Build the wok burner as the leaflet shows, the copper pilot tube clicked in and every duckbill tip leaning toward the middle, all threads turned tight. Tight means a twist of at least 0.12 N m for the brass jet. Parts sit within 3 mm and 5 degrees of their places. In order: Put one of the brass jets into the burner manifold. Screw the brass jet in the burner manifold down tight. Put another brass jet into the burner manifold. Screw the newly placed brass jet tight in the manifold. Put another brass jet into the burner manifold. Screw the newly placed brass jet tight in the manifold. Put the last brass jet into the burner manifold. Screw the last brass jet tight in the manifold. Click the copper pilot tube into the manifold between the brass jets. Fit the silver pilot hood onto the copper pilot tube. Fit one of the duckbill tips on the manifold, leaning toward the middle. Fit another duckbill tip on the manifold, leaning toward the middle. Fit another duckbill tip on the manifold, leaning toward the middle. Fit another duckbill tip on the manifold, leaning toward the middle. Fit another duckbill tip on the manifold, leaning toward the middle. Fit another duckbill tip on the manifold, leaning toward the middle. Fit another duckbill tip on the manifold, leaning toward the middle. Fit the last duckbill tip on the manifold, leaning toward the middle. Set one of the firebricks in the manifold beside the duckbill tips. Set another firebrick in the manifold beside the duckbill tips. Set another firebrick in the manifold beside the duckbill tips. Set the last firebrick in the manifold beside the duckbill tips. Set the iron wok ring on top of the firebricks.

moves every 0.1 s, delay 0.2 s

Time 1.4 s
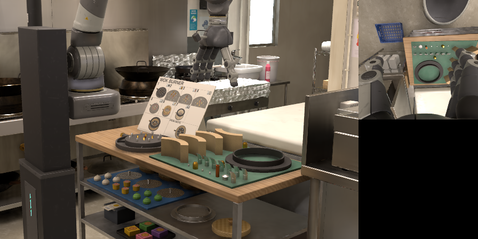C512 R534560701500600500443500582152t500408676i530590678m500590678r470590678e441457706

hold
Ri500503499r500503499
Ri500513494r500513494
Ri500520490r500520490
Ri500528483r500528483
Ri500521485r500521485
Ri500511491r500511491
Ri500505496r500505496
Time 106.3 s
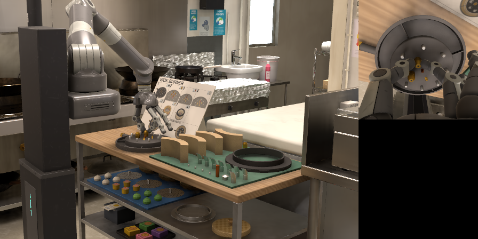C512 R465640851505600496581494442012t500481675i530610668m500516676r470610668e399508810

R497501501500555500500t500502499m500496499
R497501502500555500500
R497501503500555500500e488524504
R498501503501554500500t500501500
R498501503501548500500m500497499
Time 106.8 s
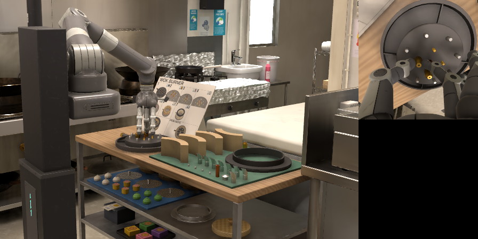C512 R465640850500600493492493401012t500482674i530610668m500517677r470610668e391520813

R499501503501538500500t500499500m500499500
R499501503501524500500t500498500m500501500
R499501503501511500500t500497500m500502500
R500500502t500497500
hold
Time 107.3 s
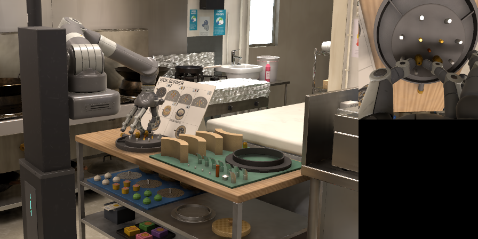C512 R464640851496600496425494434015t500481674i530610668m500519677r470610668e387529814

hold
Rm500499499
R500500500500498500500
R500499500501488499500e498498499
R500498500502476498500
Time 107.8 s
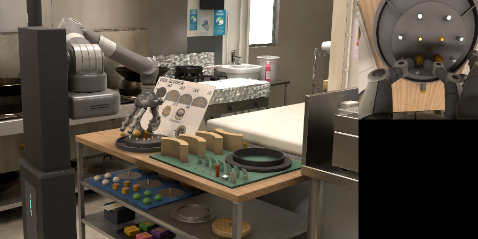C512 R464640851496600496424494436020t500479674i530610668m500521677r470610668e387529814

R500497499503463498500
R500497499504452498500m500498499
R500498500503447499500
R500499500501446500500e514479497
R500500500500445500500
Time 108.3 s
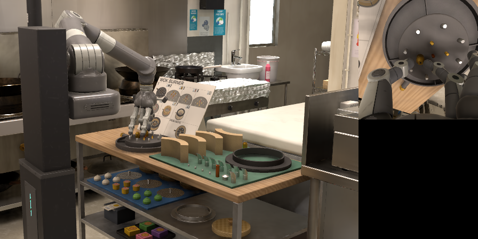C512 R464639851500600500478500402019t500479674i530610668m500521677r470610668e388522813

R500500500500445500500m500499500
R500499500500445500500
R500500500500445500500
R500500500500445500500t500499500i500502499m500500501r500502499e521482495
R500499500500445500500t500498501i500508495m500502501r500508494
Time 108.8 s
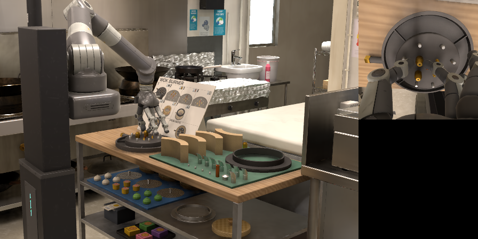C512 R464639851500600500575500433018t500479674i530610668m500520676r470610668e398509811

R500499499500445500500t500497501i500511492m500502501r500510492
R500500499500447500500i500509493m500502501r500510492
R500500500500456501500t500498501i500506495r500507494e519489496
R500500500500468501500i500504497
R500502500500483500500i500503498r500502498
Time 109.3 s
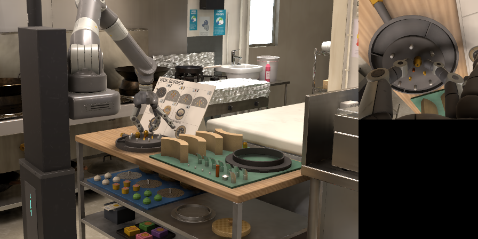C512 R464639851500600500595500530023t500476675i530621660m500522678r470621660e411499807

R501505499500495500500t500503500m500497500
R500506499t500505500m500495500r500501499
R500507500t500505500i500501499m500495500
Rt500499500m500495500
Rm500495500
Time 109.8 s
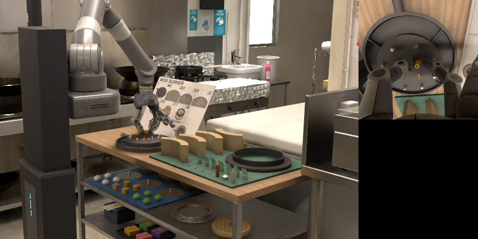C512 R464641851500600500586500551019t500477676i530623659m500519678r470624657e415498807

R501500500t500505498m500495498
Rt500516494i500499501m500483492r500496504
Rt500525490i500495504m500471485r500493506
Rt500527489i500491507m500467482r500493506
Ri500492507m500467482r500492506
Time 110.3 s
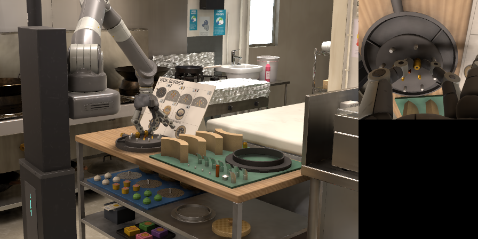C512 R464642851500600500586500550014t500478676i530622659m500515677r470623658e415499808

R501499500500506500500t500525489i500492506r500492506
R502499500500514500500i500492505r500492506
R502499500500517500500t500524489i500495504r500492505
R501499500500518500500r500492505
R501499499500518500500i500503498r500492505
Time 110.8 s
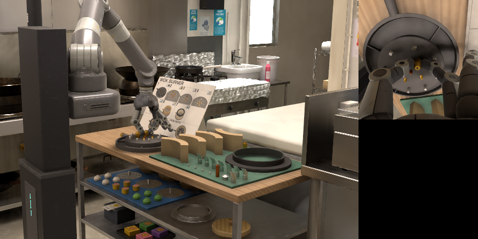C512 R464642851500600500592500539012t500480675i530606671m500515677r470611668e414500808

R501499499500517500500r500492505
R501499499500517500500
R500499499500518500500e488507502
R500499498500518500500
R500499497500517500500
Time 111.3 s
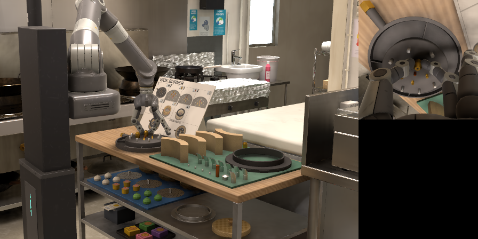C512 R464642852500600500600500506011t500481675i530605672m500515677r470600675e410502809

R500499497499511500500
hold
Rm500466481
hold
Rt500516493i500502499m500472486
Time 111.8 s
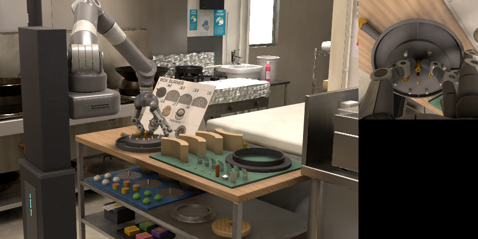C512 R464642852500600500599500486009t500483675i530605672m500515677r470599675e406505810

Rt500506498i500501499m500489496
Rt500499500i500500499m500501500
R499498496t500498500i500499500m500502500
R499499496t500497500m500503500
Rt500497499i500501500m500503499
Rt500494500i500509494m500506500r500511493
Rt500493501i500514490m500506500r500518488
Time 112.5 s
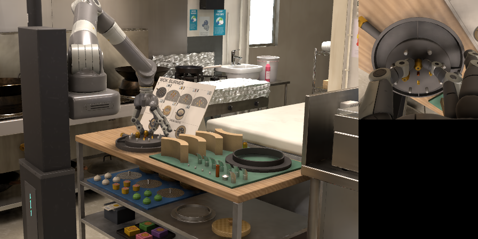C512 R464642852500600500599500486016t500479675i530605672m500519678r470599675e406505810

Rt500496501m500504500r500519487
Ri500511491r500515489
Ri500507494r500509493
R500499500r500505496
R500495500i500503498
